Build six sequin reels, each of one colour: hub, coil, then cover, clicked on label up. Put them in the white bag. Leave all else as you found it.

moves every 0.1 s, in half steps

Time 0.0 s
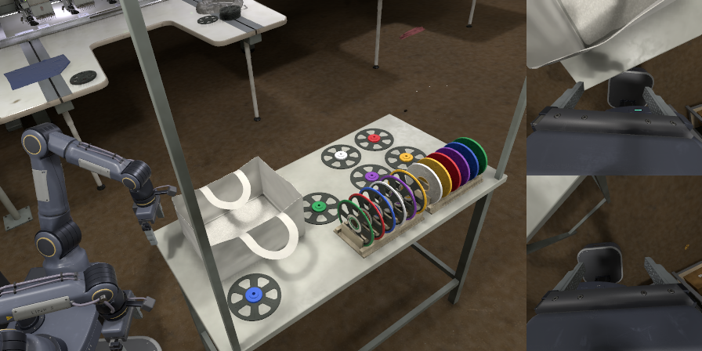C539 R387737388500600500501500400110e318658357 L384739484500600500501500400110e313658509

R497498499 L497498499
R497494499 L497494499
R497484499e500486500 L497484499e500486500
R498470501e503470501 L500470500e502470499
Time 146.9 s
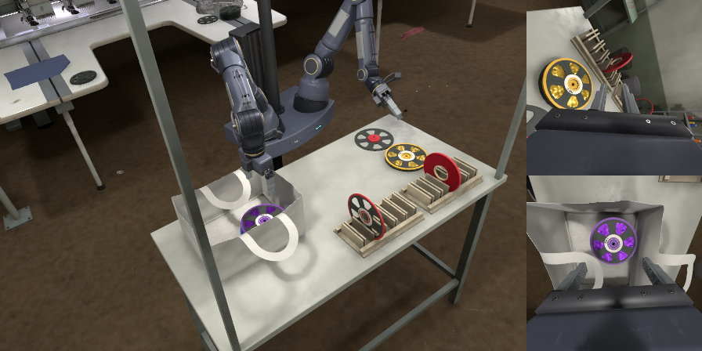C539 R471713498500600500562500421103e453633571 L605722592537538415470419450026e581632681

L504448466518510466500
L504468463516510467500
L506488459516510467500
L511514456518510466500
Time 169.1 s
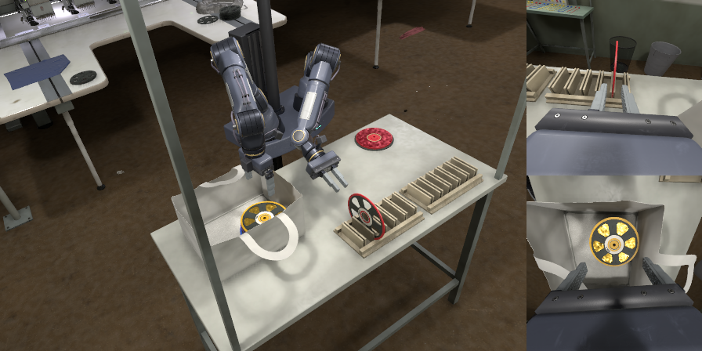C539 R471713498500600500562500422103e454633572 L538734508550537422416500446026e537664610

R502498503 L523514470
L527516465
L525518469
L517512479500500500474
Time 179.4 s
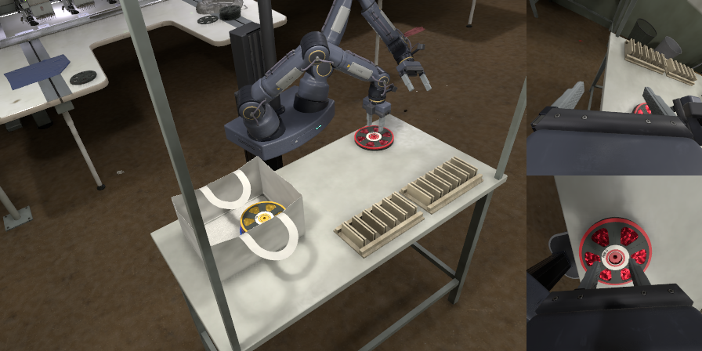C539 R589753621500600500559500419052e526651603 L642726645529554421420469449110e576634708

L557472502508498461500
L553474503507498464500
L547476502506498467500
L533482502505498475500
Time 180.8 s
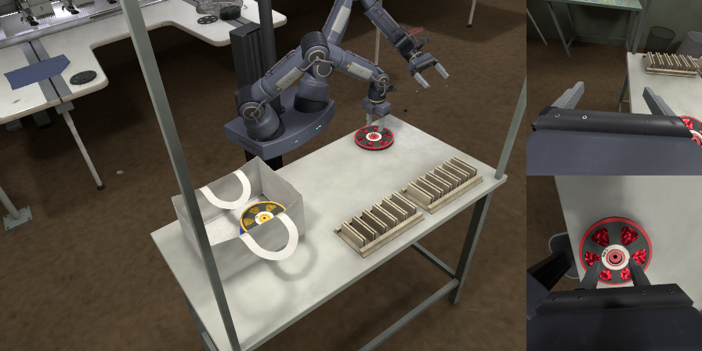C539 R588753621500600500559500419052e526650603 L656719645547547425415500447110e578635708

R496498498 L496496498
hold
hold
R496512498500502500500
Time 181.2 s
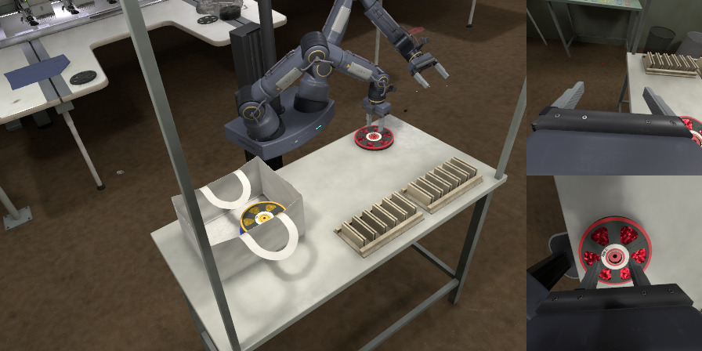C539 R588753621500600500559500419052e526650603 L656719645547547425415500447110e578635708

R495528496500506500500
R493542493500506500500
R496544493499506498500
R497532495
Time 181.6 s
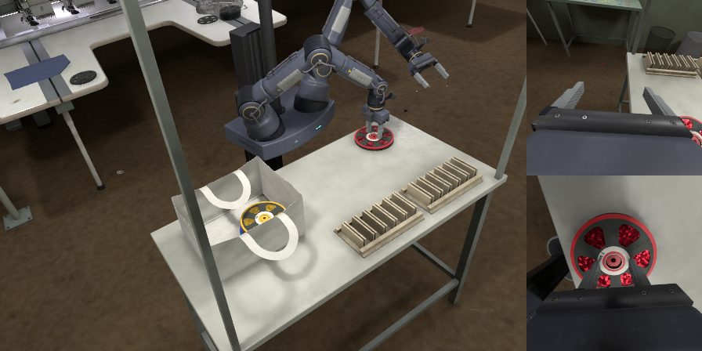C539 R588762619500600499555500417052e528653603 L656719645547547425415500447110e578635708

R497518499
R499506503
R501502504
R501502504
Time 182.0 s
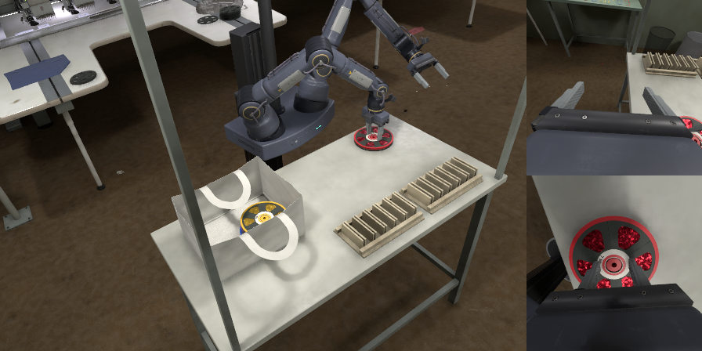C539 R588764620500600499555500417052e529655604 L656719645547547425415500447110e578635708

R502500503
R499506503
R498512501
R497522499
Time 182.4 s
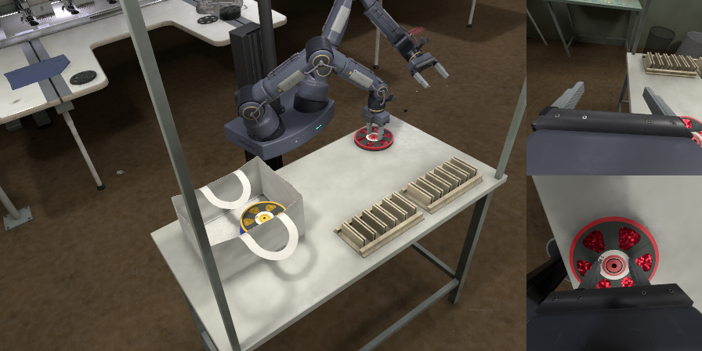C539 R589764620500600500555500417052e530655604 L656719645547547425415500447110e578635708

R497532499 L498500501
R496534501
R497530499
R497512499
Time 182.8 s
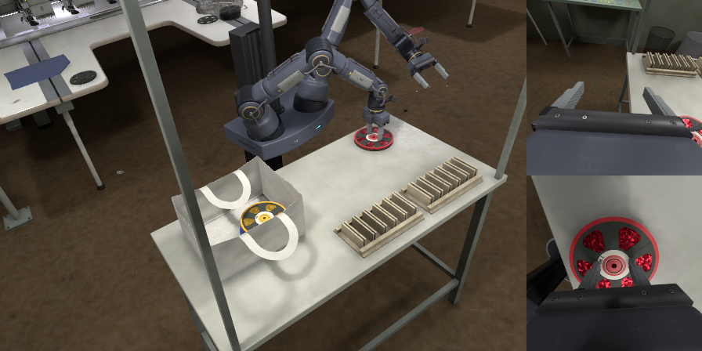C539 R588764620500600499555500417052e530656604 L656719645547547425415500447110e578635708

R497492499
R496474501
R496458501502500499540
R496464501502500499540
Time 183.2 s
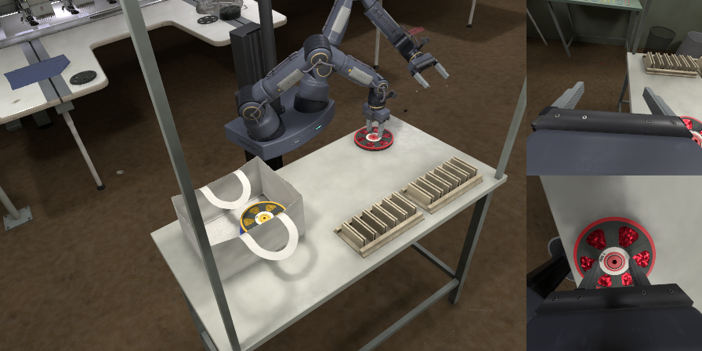C539 R588759620500600500555500417052e528653604 L656719645547547425415500447110e578635708

R497480499500500500540
R500494500500500500540
R500496500499500498540
R497498499500500500540
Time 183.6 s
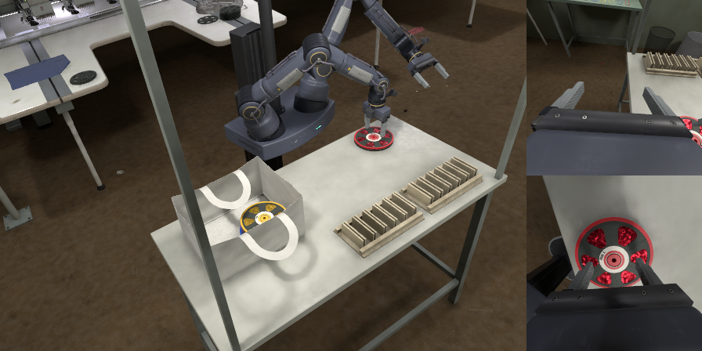C539 R589757620500600500555500417078e527652603 L656719645547547425415500447110e578635708

R496498501500500500532
hold
hold
hold
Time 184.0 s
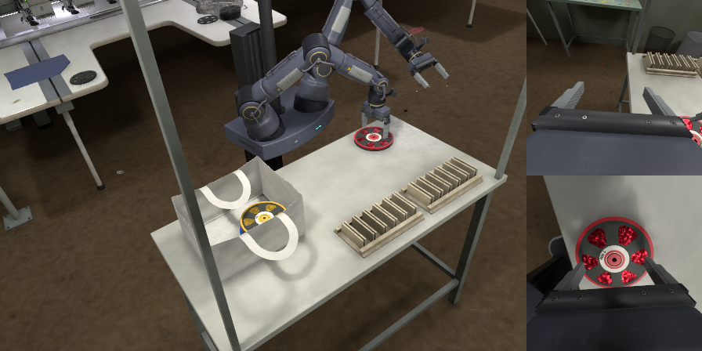C539 R588757620500600500555500417110e527652603 L656719645547547425415500447110e578635708

hold
R497510499
R496522498
R493530497500498500500
R493530497
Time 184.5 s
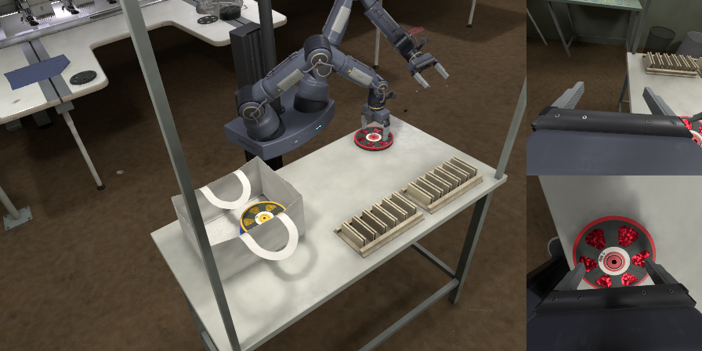C539 R588761620500600500556500417110e529654603 L656719645547547425415500447110e578635708

R494520499
R497512499499500498476
R497506499
R498504501500500500500
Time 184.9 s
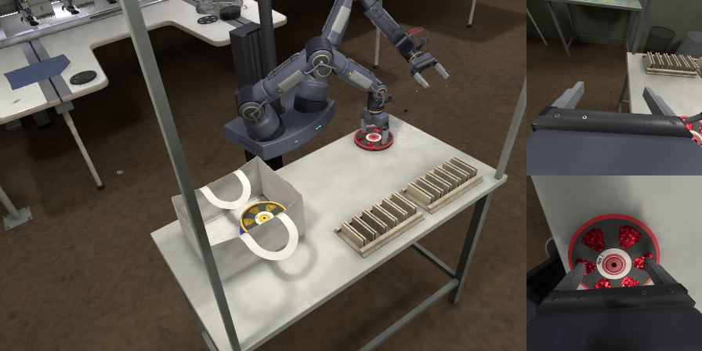C539 R588765620500600499556499417101e530655604 L656719645547547425415500447110e578635708

hold
hold
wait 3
R496496501500500500505
R496476498
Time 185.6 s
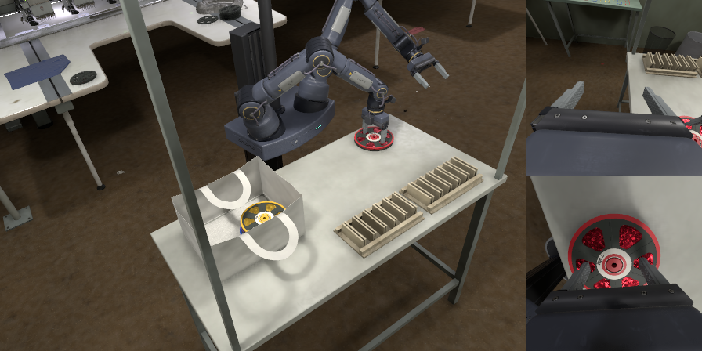C539 R588765620500600499556500417091e530655604 L656719645547547425415500447110e578635708

R495456496500502500500
R497462495
R494480494
R478474478
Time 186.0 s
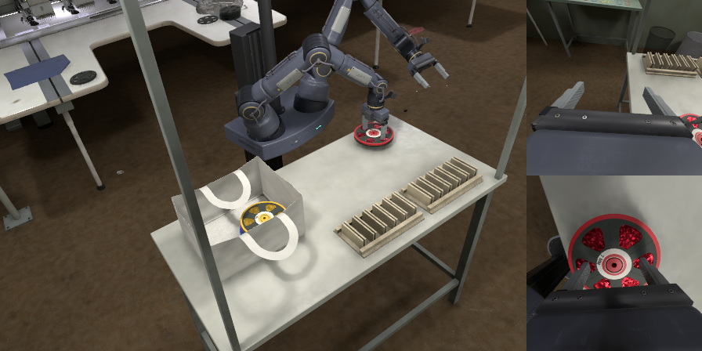C539 R587759619500600499555500417091e527652603 L656719645547547425415500447110e578635708

R459456458
R440446437
R429446427500498500500
R425448425
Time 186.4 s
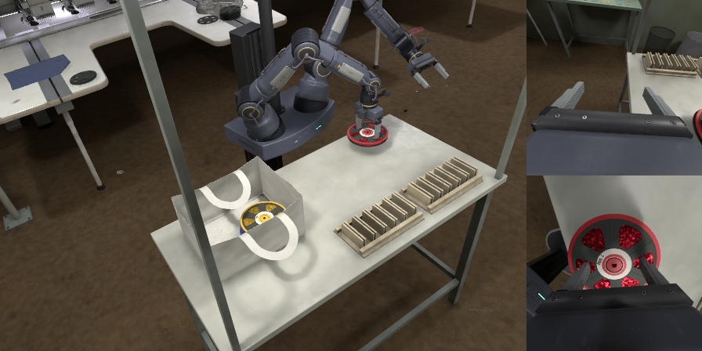C539 R577749608500600500556500417091e516642595 L656719645547547425415500447110e578635708

R425448425500498500500
R426448427
R426446422
R426448422500498500500
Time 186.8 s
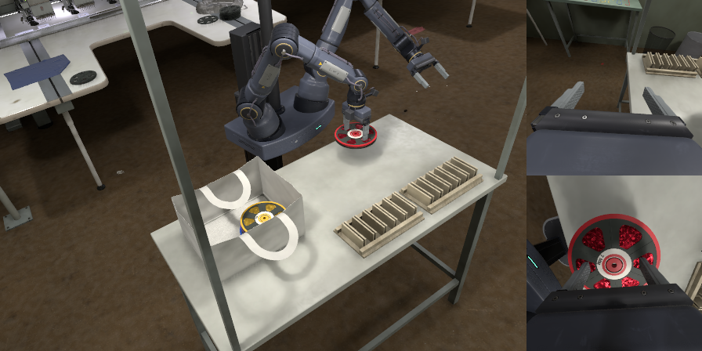C539 R561739592500600500556500417091e498634587 L656719645547547425415500447110e578635708

R426450422
R424448423498498501500
R425448425
R427448424
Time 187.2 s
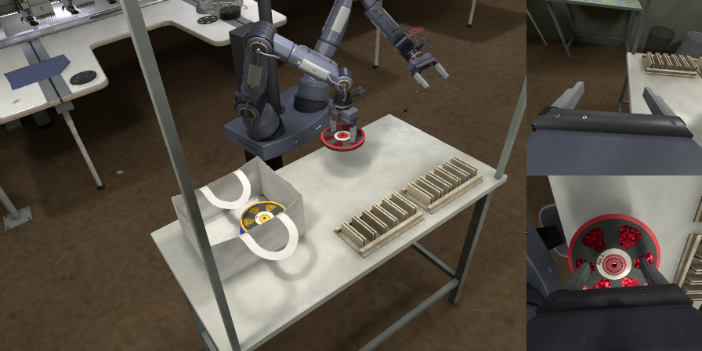C539 R548730578500600500558500418091e479629583 L656719645547547425415500447110e578635708

R426448422500498500500
R424448423
R424450423
R426456422
